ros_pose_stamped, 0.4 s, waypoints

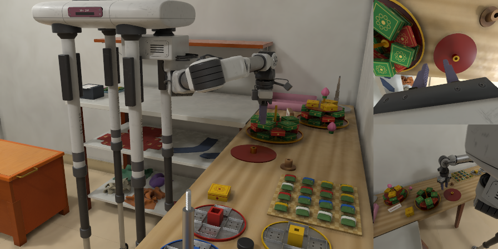R 556 35 115, 1 1 -100, 21 -98 0, 37. Base. Camera 654 -1218 479, -29 91 -30, 95 31 1
pose: {position: {x: 0.5564, y: 0.0350, z: 0.1152}, orientation: {x: -0.994, y: -0.107, z: -0.004, w: 0.003}}
gripper: {position: 0.0370}
base: {forward: 0.0000, left: 0.0000, turn_left: 0.000}

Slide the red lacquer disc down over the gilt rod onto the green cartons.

pose: {position: {x: 0.5373, y: -0.0393, z: 0.0603}, orientation: {x: -0.994, y: -0.107, z: -0.003, w: 0.001}}
base: {forward: -0.0001, left: -0.0001, turn_left: 0.000}
